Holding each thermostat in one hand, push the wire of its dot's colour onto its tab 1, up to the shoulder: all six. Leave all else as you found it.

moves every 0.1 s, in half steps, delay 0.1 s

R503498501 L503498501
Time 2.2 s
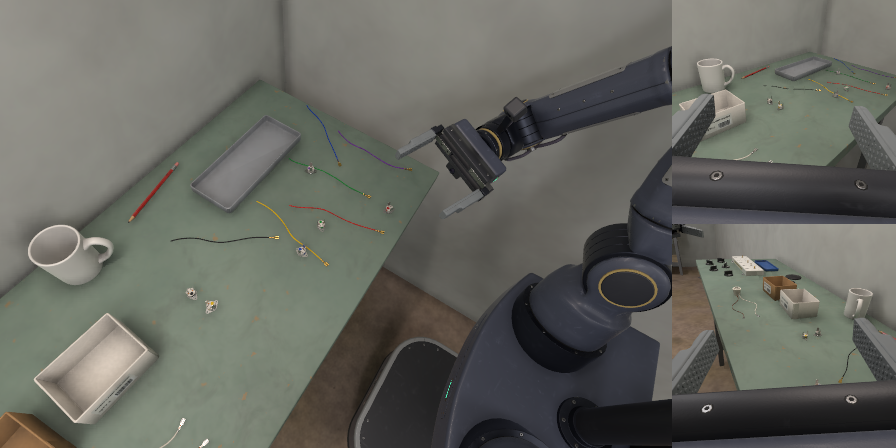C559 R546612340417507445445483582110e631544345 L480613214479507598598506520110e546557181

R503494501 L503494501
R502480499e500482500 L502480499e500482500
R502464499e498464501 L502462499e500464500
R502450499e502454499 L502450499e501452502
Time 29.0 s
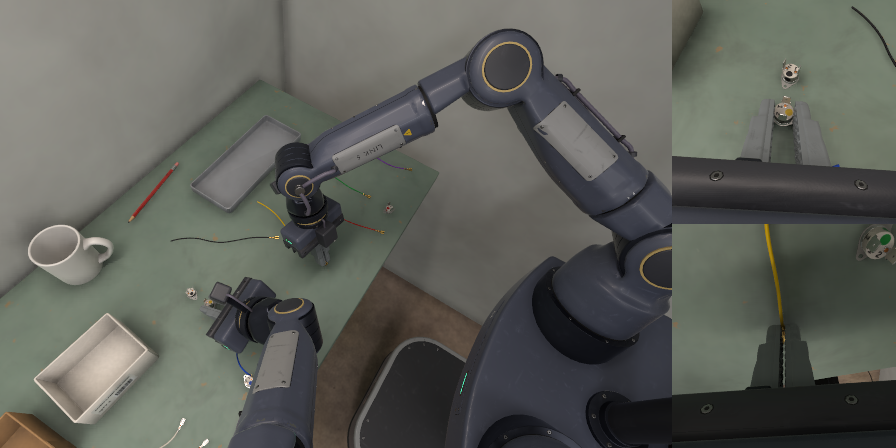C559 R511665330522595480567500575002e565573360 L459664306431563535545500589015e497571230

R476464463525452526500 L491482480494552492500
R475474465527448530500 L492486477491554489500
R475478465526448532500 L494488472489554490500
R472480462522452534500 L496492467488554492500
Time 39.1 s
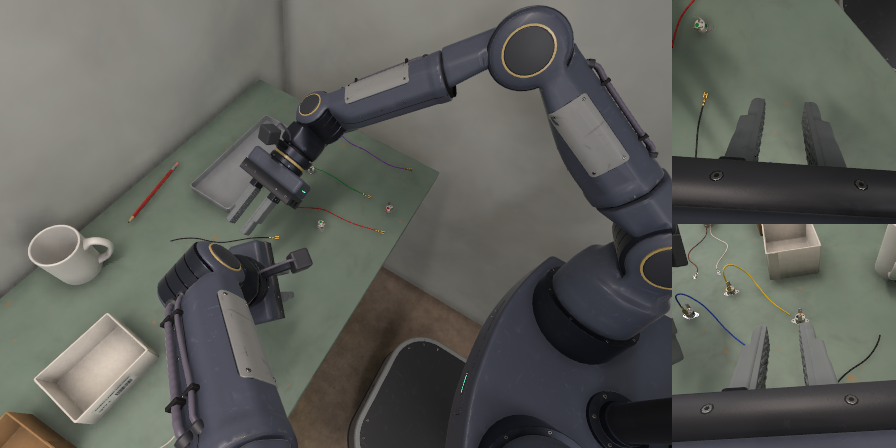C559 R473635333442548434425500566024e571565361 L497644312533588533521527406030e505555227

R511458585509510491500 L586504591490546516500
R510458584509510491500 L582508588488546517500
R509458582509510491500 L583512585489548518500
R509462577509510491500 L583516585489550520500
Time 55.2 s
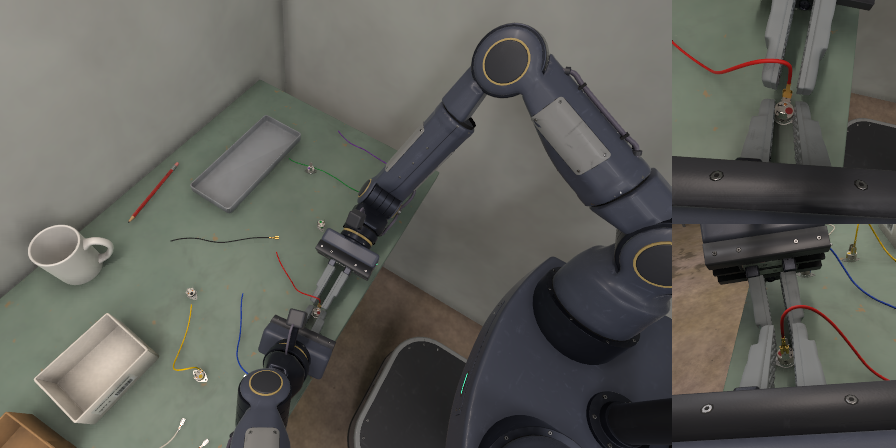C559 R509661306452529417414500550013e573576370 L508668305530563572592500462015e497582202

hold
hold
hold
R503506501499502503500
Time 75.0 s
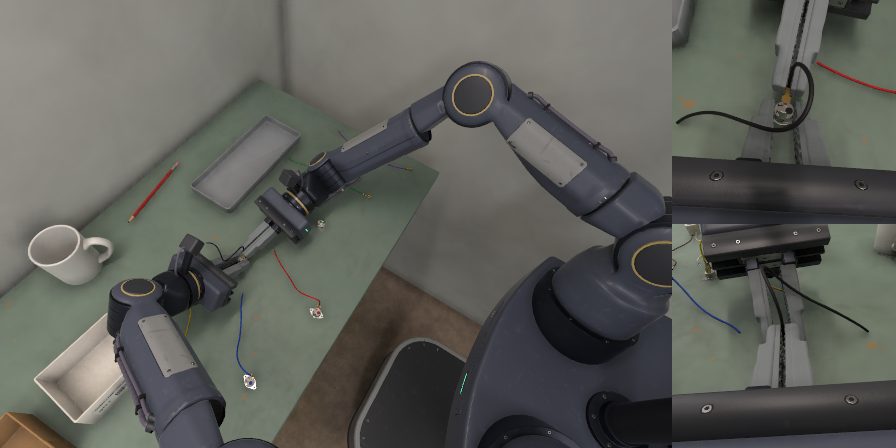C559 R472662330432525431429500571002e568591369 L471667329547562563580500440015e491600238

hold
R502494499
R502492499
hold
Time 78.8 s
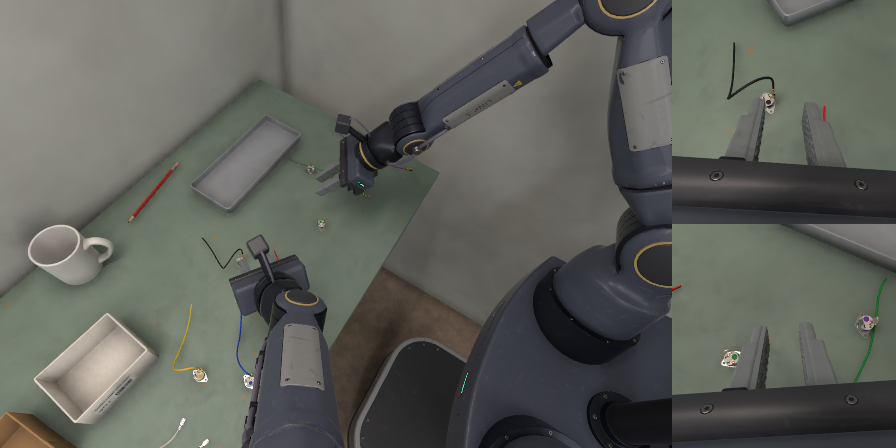C559 R508654370439579502504500600024e594547366 L480651324460565565587505550030e505555234

R563506581494530452500 L565500550500436500500
R563506579489528452500 L565502551502436499500e553520639
R559508576486526451500 L567504555503436501500
R554510570484522450500 L563508555503436501500
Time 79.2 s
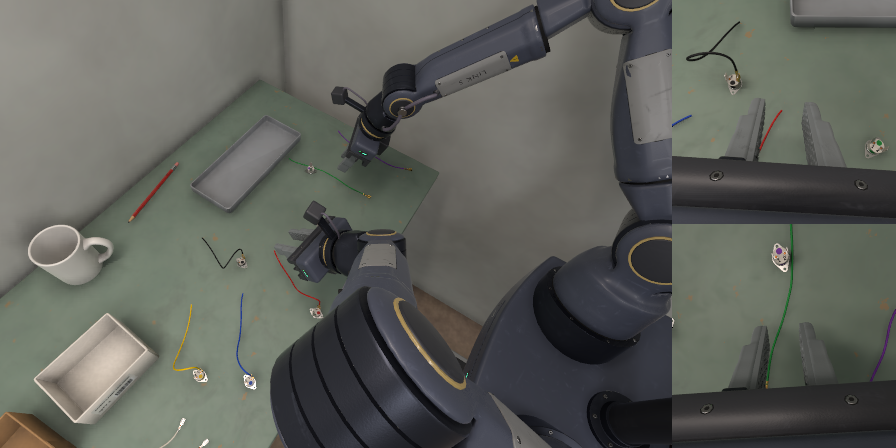C559 R522656387471595508527500596024e599550372 L494651335435565539554504584030e515555263

R551510567482520447500 L563510555504434500500
R543512555481516449500 L556512551505436502500
R536514545480514452500 L552514547503436503500
R528518533482510462500e448590515 L546516543503436503500
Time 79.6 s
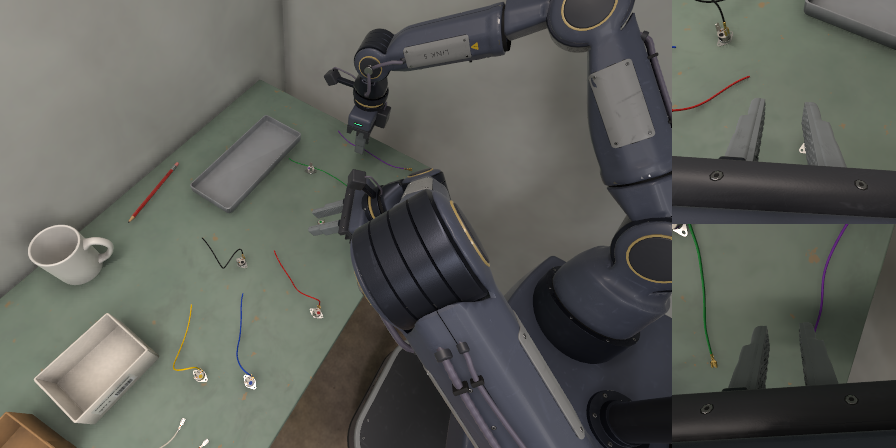C559 R532658401507600496541500591024e592562377 L506654346423563507511502599030e528565287

R518522520487506473500 L537520538503438501500
R510514508495504485500 L524524524503450501500
R504504500 L510524513503464501500
L499514503501482502500
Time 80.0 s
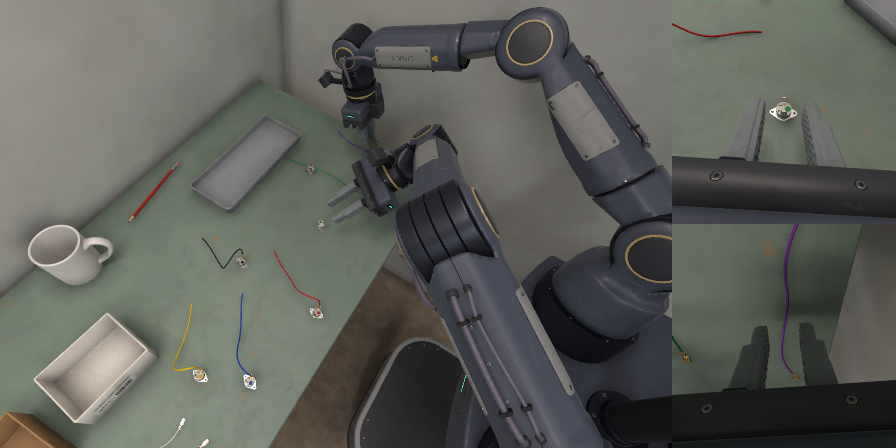C559 R537662407527595485546501589024e584576379 L514658354427563475468501595030e542583302

hold
L499498498
hold
hold
hold
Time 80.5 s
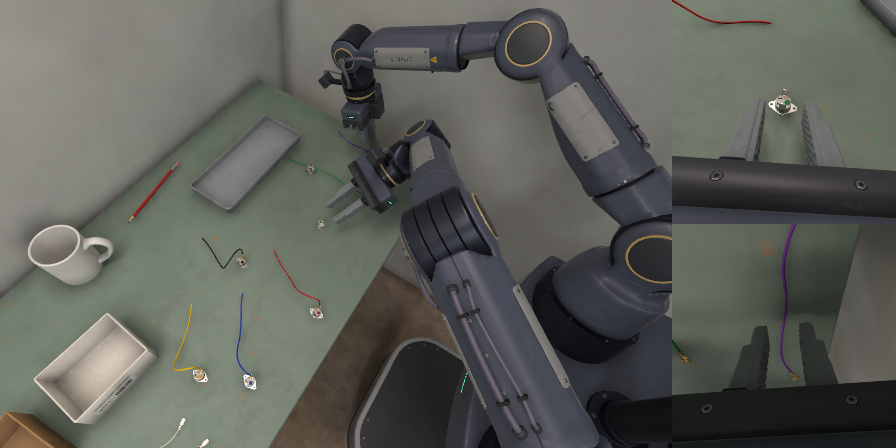C559 R537662407528595486546500589024e584576379 L514660355428562469460500592030e544588304

L498498496
R500496496 L497498495
hold
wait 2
L493510494502498499497
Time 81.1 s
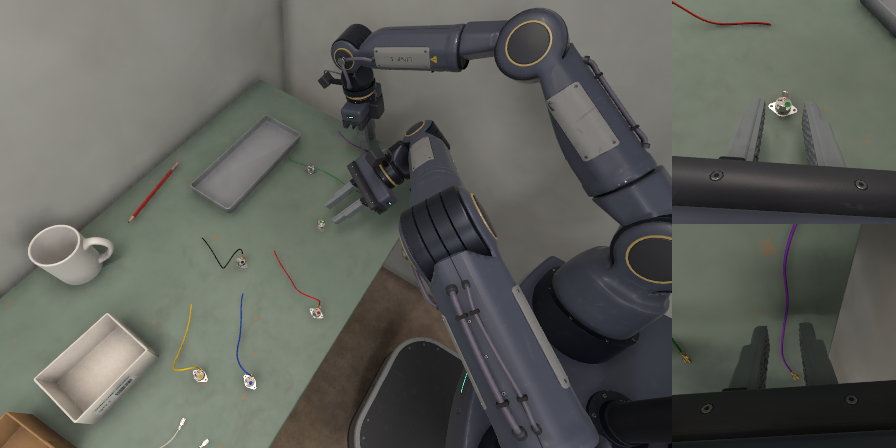C559 R537662406527595486546500589024e584576379 L514660355428562469460500592030e544588304

L485522491
L480530489500498500500
L480528489
L485520491
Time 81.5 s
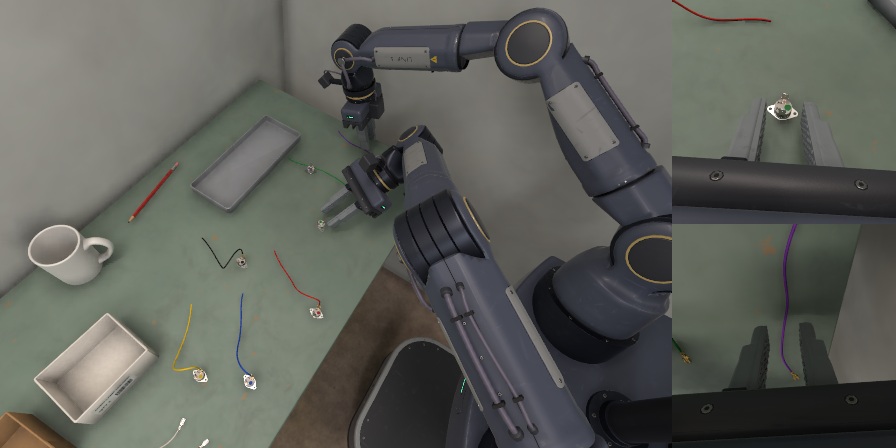C559 R537662406527595486546500589024e584576379 L511664354429563468459500591027e542590304

L490510493
L497504495
hold
hold
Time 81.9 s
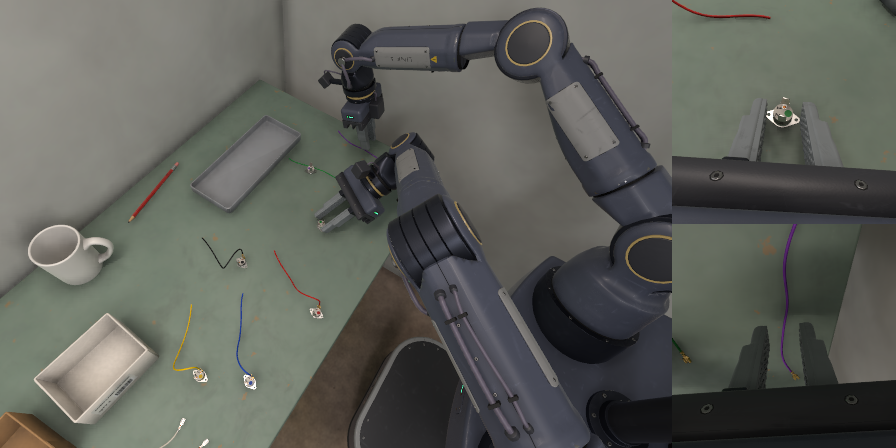C559 R537662407527595486546500589024e584576379 L509668353429563468459500591027e541592303

hold
L499498498500500500473
hold
L501500497
hold
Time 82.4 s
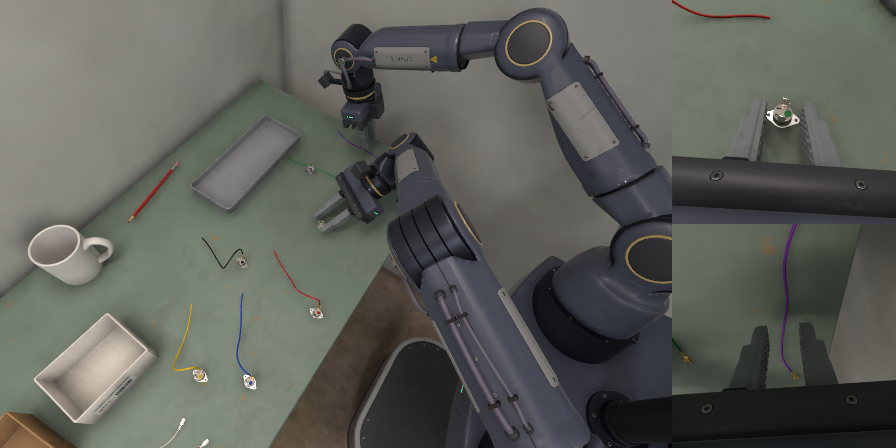C559 R537662407527595486546500589024e584576379 L509668353429563468459500591027e541592304

hold
hold
hold
hold
R500496491 L497486495500502500500
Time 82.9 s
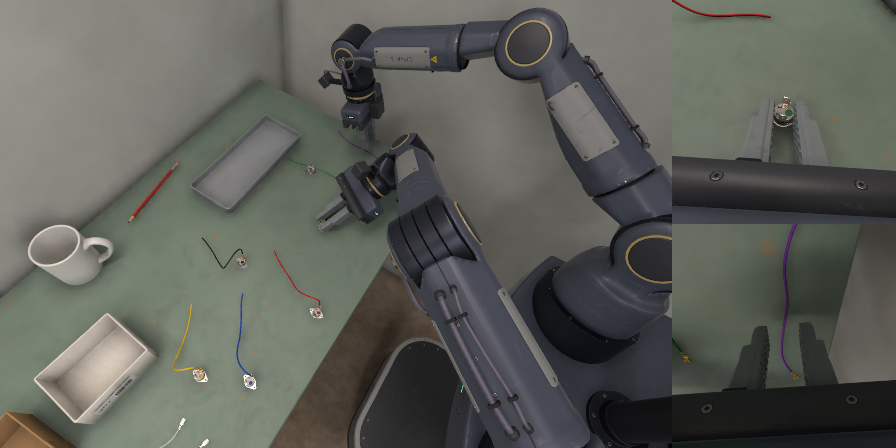C559 R537662407527595486546500589024e584576379 L509668353429563468459500591015e541592304

R500494480 L492468493500506500500
R498492468 L486460489502518499500
R500492461 L485470487501536497500
R499492454 L483482488501552497500
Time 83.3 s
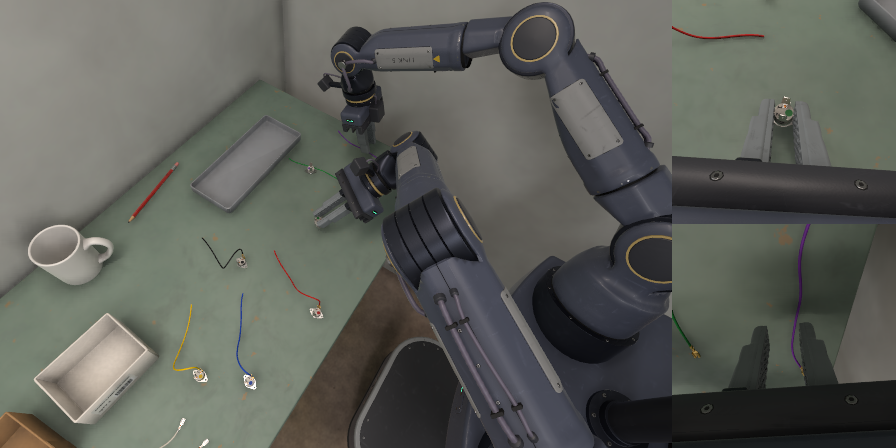C559 R536661402527595486546500589024e584574378 L507662352426563476469500595015e538586301

R499490450 L485488487500560496500
R498490444 L485492487499564494500
R498488439 L485492487498564492500
R499490436 L482492484498562492500
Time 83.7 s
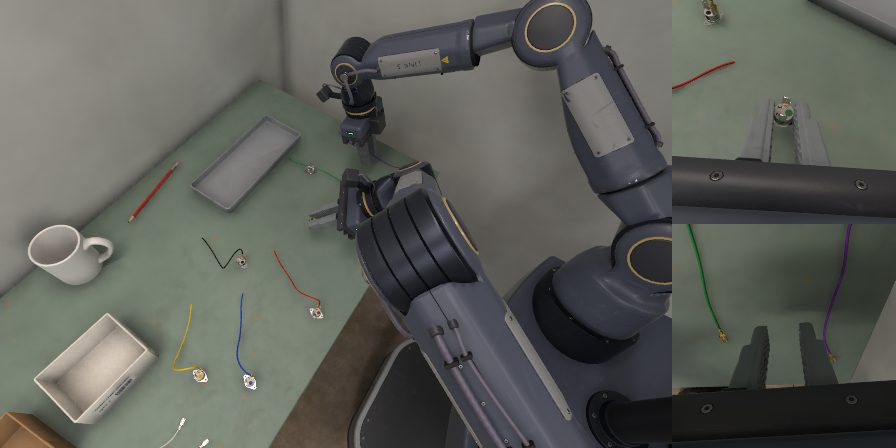C559 R536660391527595486546500589024e585568376 L504660349425566510513500599015e528571290

R500492438 L480494481498560490500
R498496439 L477494478496562491500
R499500445 L476494476494562492500
R500508456 L475496474495562494500
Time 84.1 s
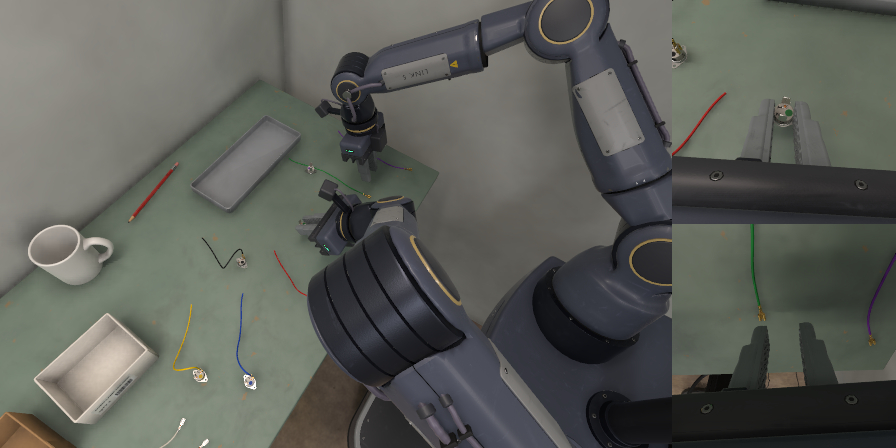C559 R535659379527595486546500589024e586563373 L499659346440571538555501584015e518562274

R500518471 L477498473495562494500
R500518485 L478498471496560495500
L477500469497562497500
L478500466499564498500
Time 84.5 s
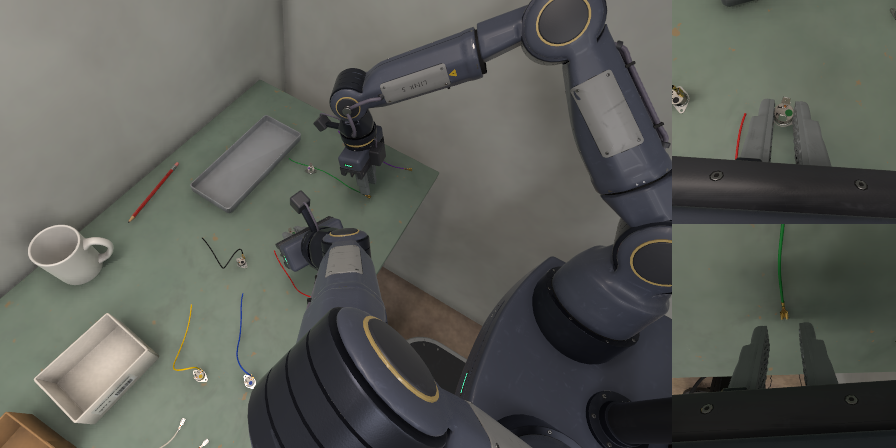C559 R535662374528595486546500589024e584563372 L494659340465574557586501551015e510557256

L480500465502562499500
L482504460506562499500
R502500499 L483506459511562499500
L487508458513562499500
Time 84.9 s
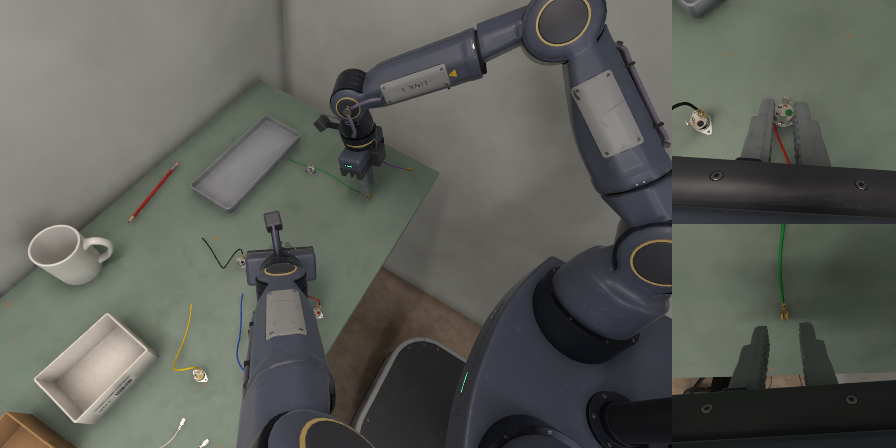C559 R535662374528595486546500589024e584563372 L489660332494573568600501508015e505558241

L491510456514562496500
L493512457513560494500
L496516458511556495500
R502498499 L499518465509550496500
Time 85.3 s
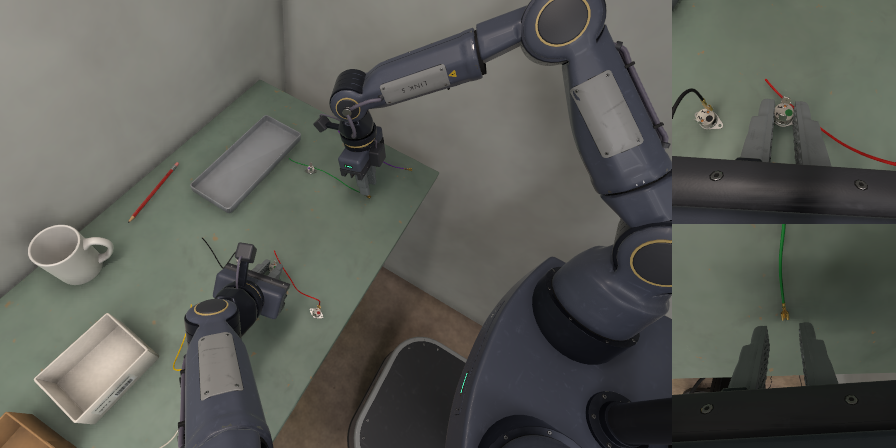C559 R535662374528595486546500589024e584563373 L487662324527566570593500464015e498569231

L500518476505540496500
L500518487501526497500
L502520495500514500500
L503516497
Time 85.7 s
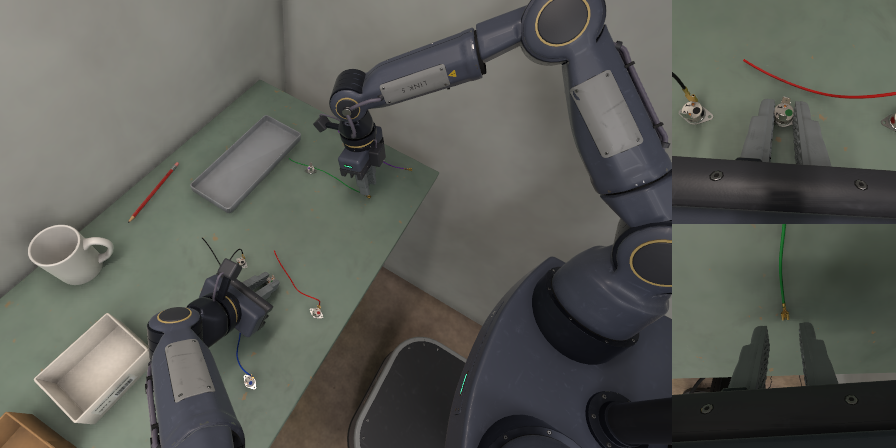C559 R535662374528595486546500589024e584563372 L486666319546563563581499441015e494578232

L502506499500502500500
hold
hold
hold
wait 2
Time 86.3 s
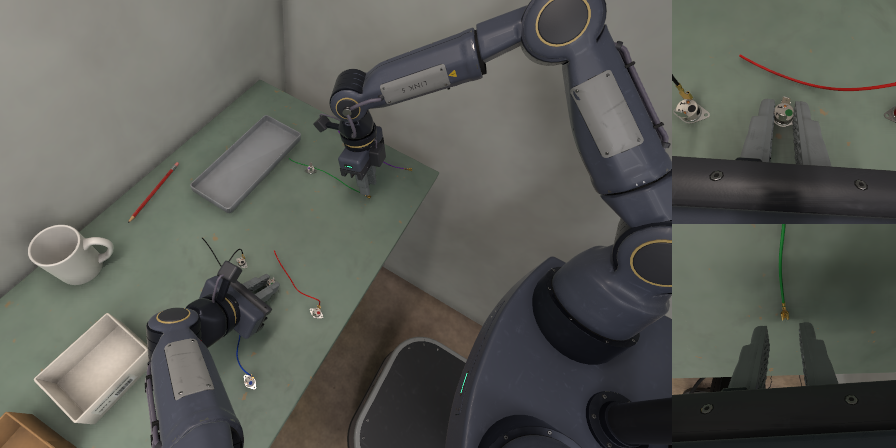C559 R535662374528595486546500589024e584563372 L486668319547563562580500440015e494580233

R503500501
hold
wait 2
R502510499500498500491
R500522500
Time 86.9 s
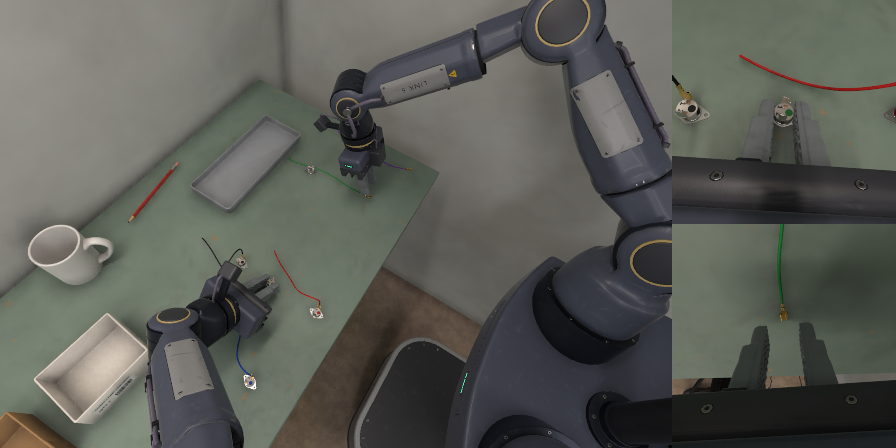C559 R535662374528595486546500589024e584563373 L486668319547563562580500440015e494580233

R501530502
R503528501
R502520499
R502512499
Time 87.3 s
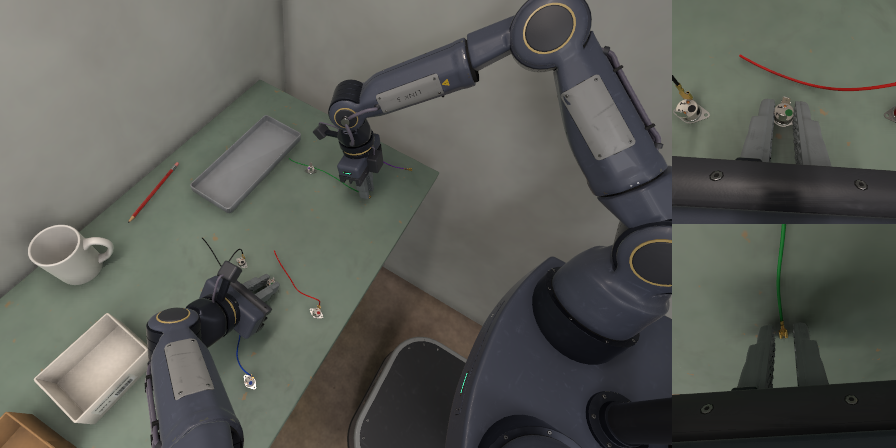C559 R535669374528595486545500589015e583567373 L486668319547563562580500440015e494580233

hold
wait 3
R502500499500500500485
hold
hold
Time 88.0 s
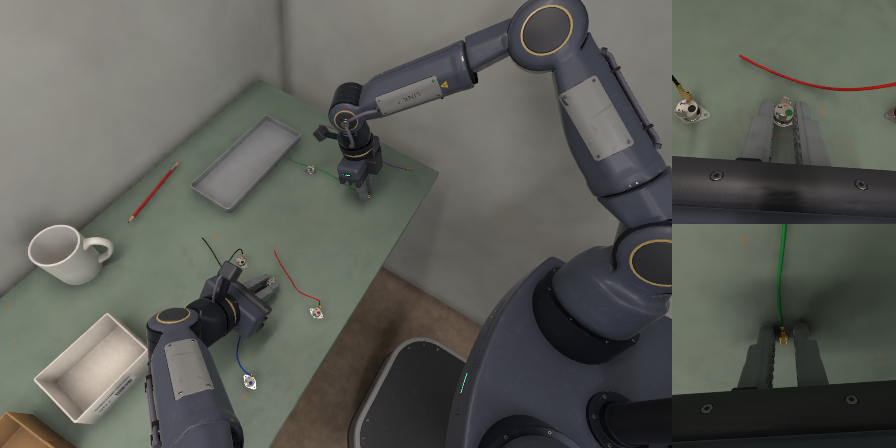C559 R535669374528595486545500589016e582568374 L486668319547563562580500440015e494580233

hold
hold
hold
R500488496
R495464489501498502500
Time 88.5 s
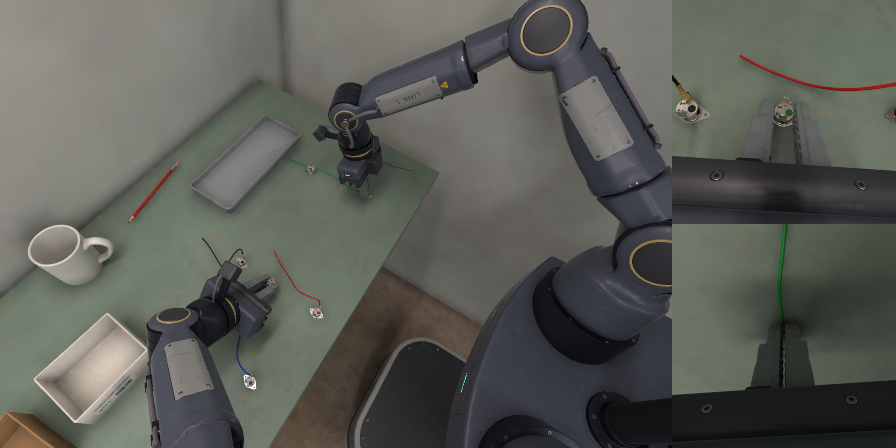C559 R535669374528595486545500589002e582568374 L486668319547563562580500440015e494580233

R487448477503492512500
R482448464511482528500
R477460455515474542500
R473470451514470549500e545434479
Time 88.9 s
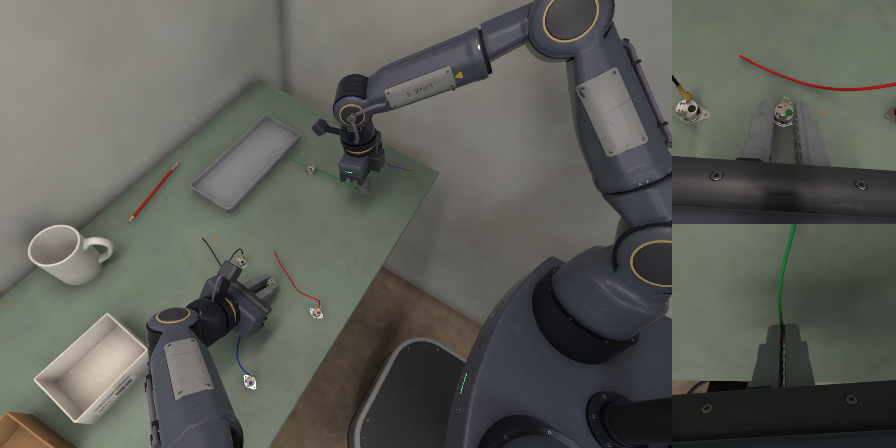C559 R533661370519598491539501592002e586559371 L486668319547563562580500440015e494580233

R469474446509468553500e544444482
R464476440505466555500
R460482437503466554500
R455486435500466553500
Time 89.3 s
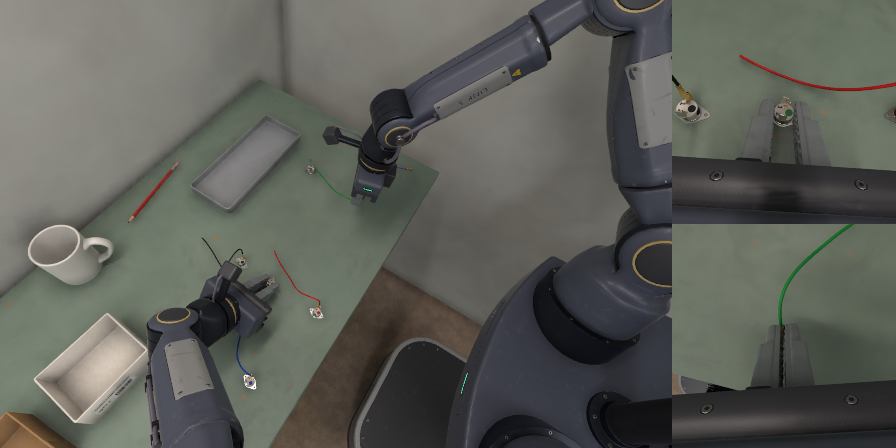C559 R526656359483599500516503599002e596547367 L486668319547563562580500440015e494580233

R453490436496466554500
R450492439496464553500
R450496439492462550500
R449500442491460548500
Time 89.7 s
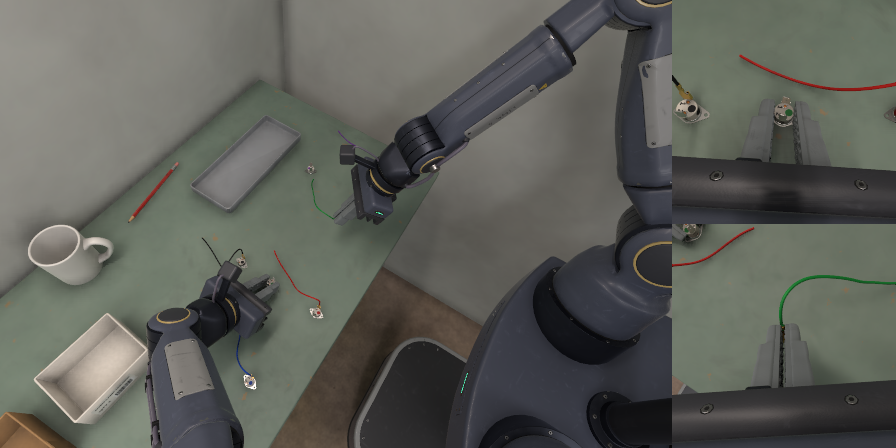C559 R516653346448585490489505599002e596545365 L486668319547563562580500440015e494580233

R448504449490460546500
R445506453489458547500
R447510456483456545500
R446512459479456545500
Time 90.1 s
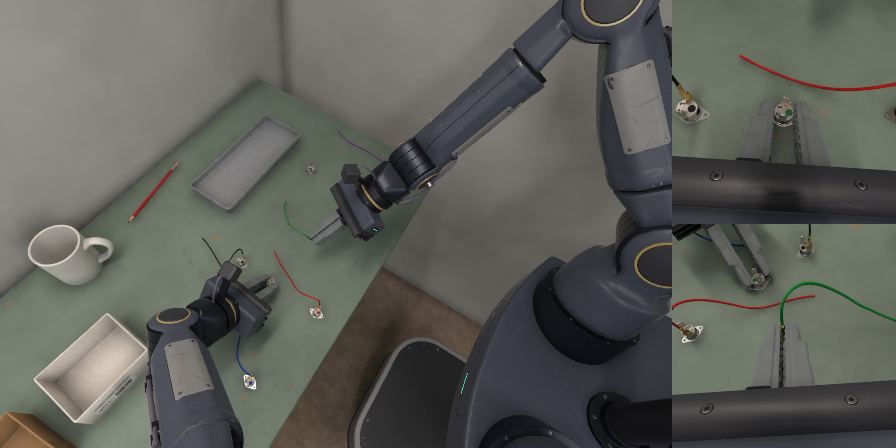C559 R504654334430563466458503591002e589553368 L486668319547563562580500440015e494580233

R449516462478460539500
R454520462477464532500
R461522463481472522500
R467518467
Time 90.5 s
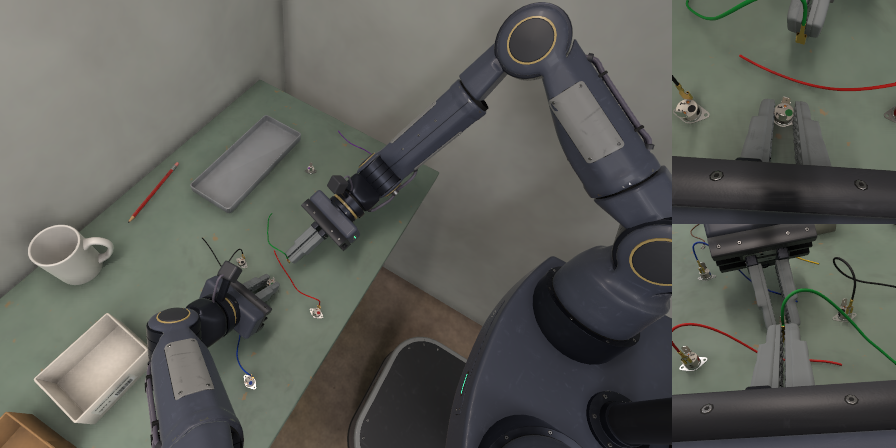C559 R493657325431534436432500574002e579575375 L486668319547563562580500440015e494580233

R478512475
R490504487
hold
hold
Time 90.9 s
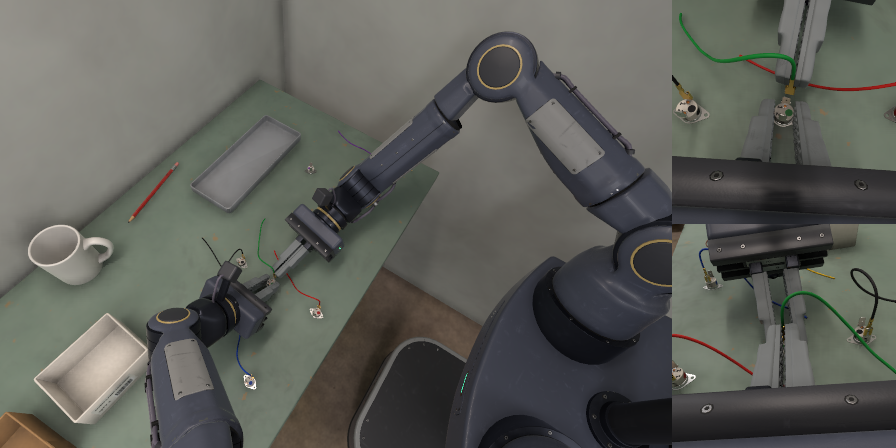C559 R488661320433529431428500570002e574582373 L486668319547563562580500440015e494580233

hold
R500500500
R500504500499500498500
R502506499
R502506499
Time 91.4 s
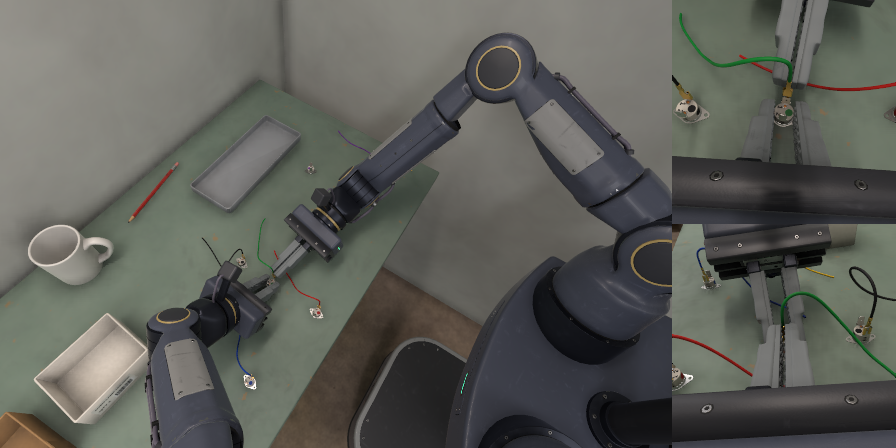C559 R488661320433529431428501570002e574582373 L486668319547563562580500440015e494580233

R503508501
R503508501
hold
hold
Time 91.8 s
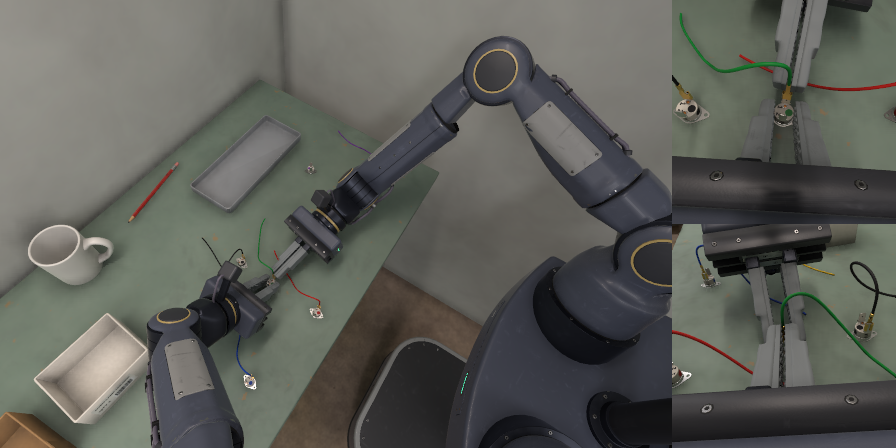C559 R488662320433528431428501570002e573583373 L486668319547563562580500440015e494580233

R503502501
R503500501502500499511
R503498501
hold
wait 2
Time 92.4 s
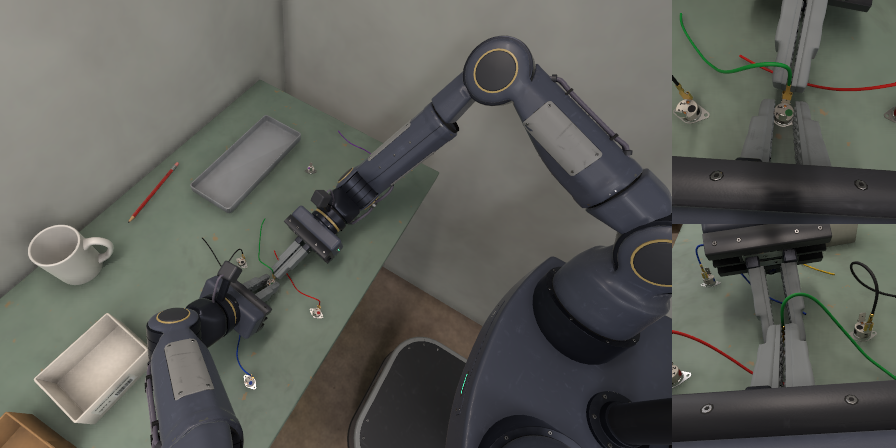C559 R488662320433529431428501570008e573583373 L486668319547563562580500440015e494580233

hold
R501498497
R498494496
R497488495
R497488495
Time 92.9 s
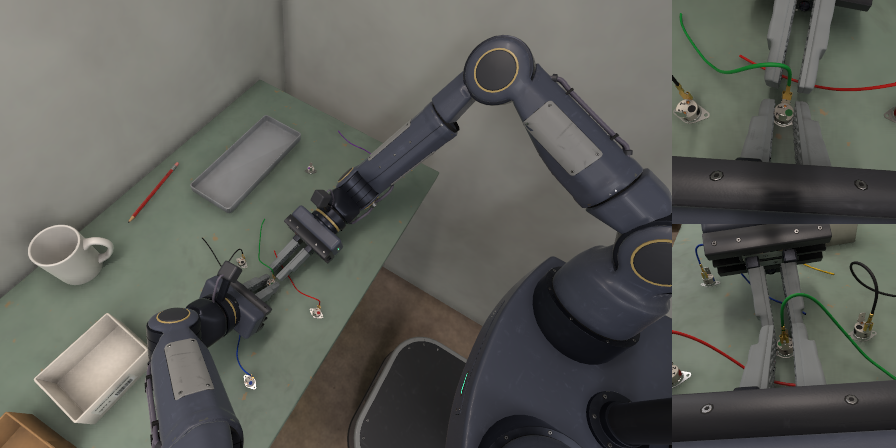C559 R487662320434529431428501570013e573583373 L486668319547563562580500440015e494580233

R497492495
hold
hold
R502498499500500500487
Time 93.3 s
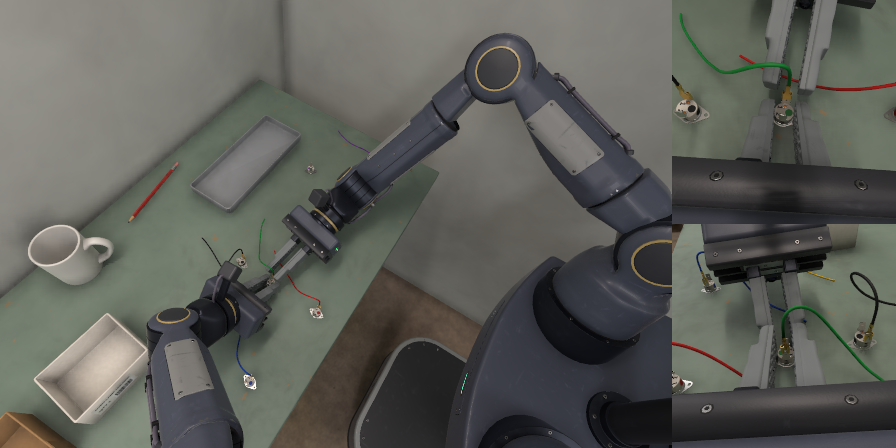C559 R487660319434529431428501570013e573582372 L486668319547563562580500440015e494580233

hold
hold
hold
R502500499
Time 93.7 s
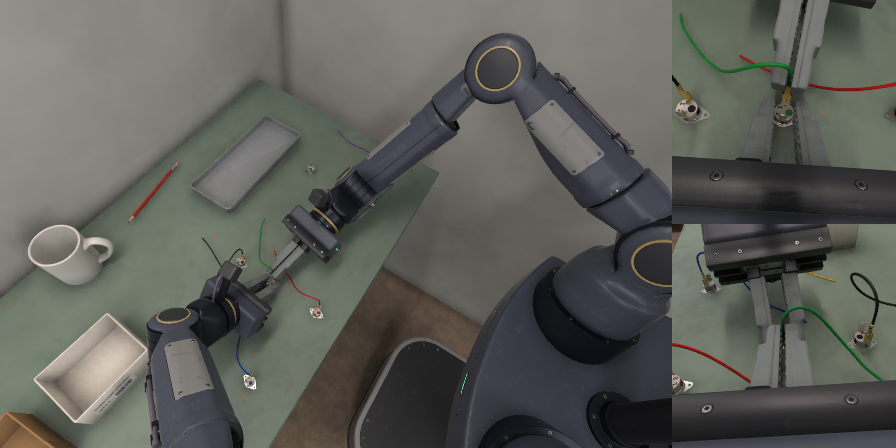C559 R487660319434529431428501570003e573582372 L486668319547563562580500440015e494580233

R503506501499500503500
R504514500497500503500
R505524502
R505530502
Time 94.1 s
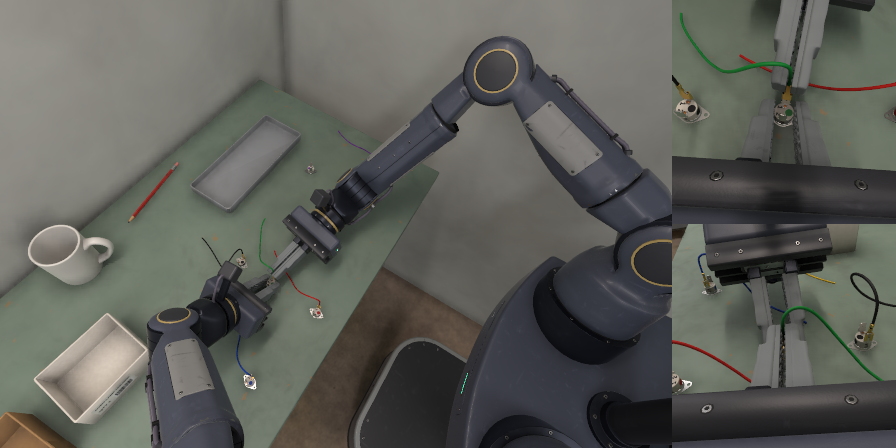C559 R487661319433526430428500570003e573584373 L486668319547563562580500440015e494580233

R507536501
R507540501
R507544501
R507540501
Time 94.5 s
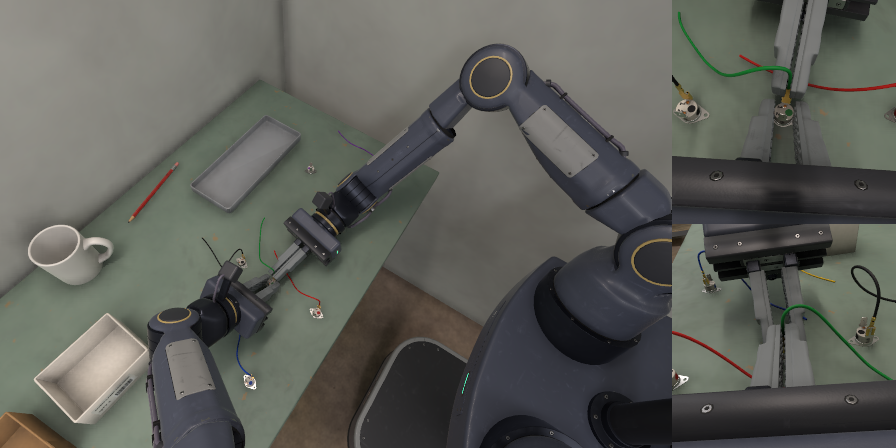C559 R487662320432523430428500569003e573587374 L486668319546563562580500440015e494580234

R509542500
hold
hold
R504526500
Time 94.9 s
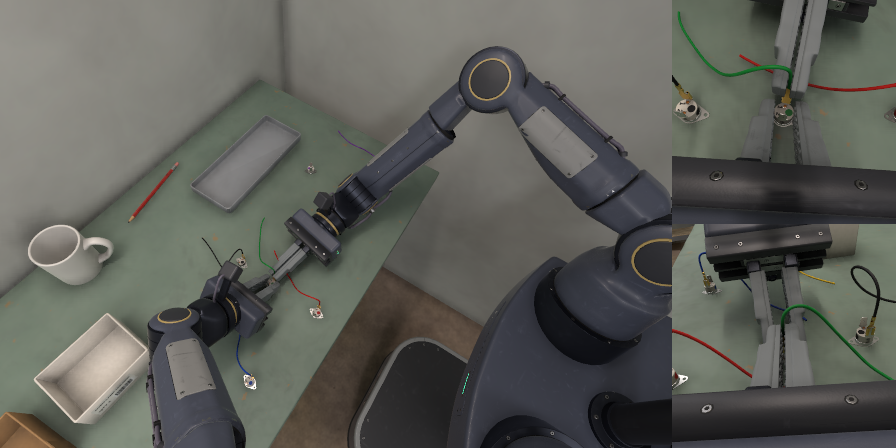C559 R487662320432521430428500570002e573589375 L486668319546563562580500440015e494581234

R502510499
R499498498
R499490498
R500488500
